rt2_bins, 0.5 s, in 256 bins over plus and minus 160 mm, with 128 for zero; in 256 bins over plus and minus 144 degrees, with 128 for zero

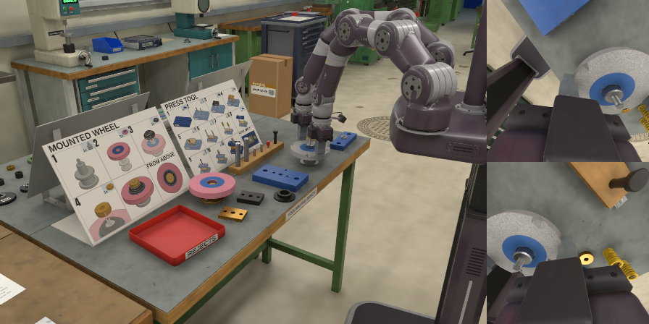R 498 -201 63, 1 -1 -100, 65 -76 1, 0. L 390 -76 62, -1 1 -100, 65 -76 -2, 0. Base. Camera 31 1370 711, 38 -83 -42, -91 -42 0

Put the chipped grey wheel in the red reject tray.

0 128 128 157 128 128 128 255 129 128 156 128 128 128 255 128 128 128
